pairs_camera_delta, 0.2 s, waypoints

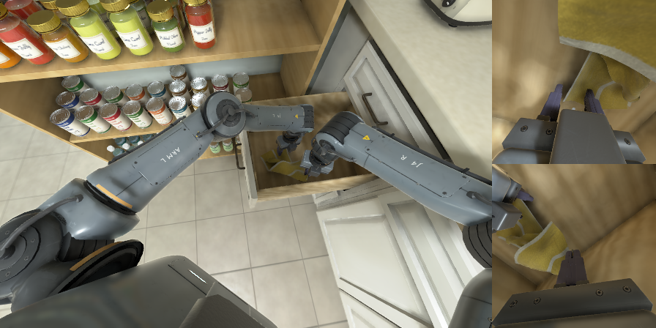R 245 30 643, 8 38 92, 94 28 -19, 2. L 186 -64 795, 3 38 93, -95 31 -9, 44. Base. Head 31 69. Camera 1184, 0 -36 -93

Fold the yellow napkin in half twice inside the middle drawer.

R: position x=+0 y=+1 z=-1 rotation rx=-0.3 ry=-0.1 rz=-0.1 grip=-1 | L: position x=-3 y=+0 z=+3 rotation rx=+0.5 ry=+0.1 rz=+0.1 grip=-6
